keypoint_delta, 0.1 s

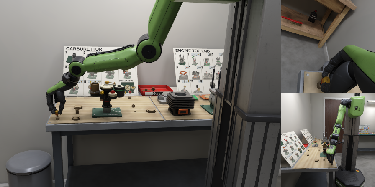R -338 374 1014, 1 100 -1, -94 1 35, 10, tips 15 33 124, 24 58 126, 6 57 125, -10 40 60. Base. Camera 414, 1 27 96, 100 -4 0

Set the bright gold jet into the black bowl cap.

R500486500491501504509500497t501508497i499494498m500497499r500501497 B500500500
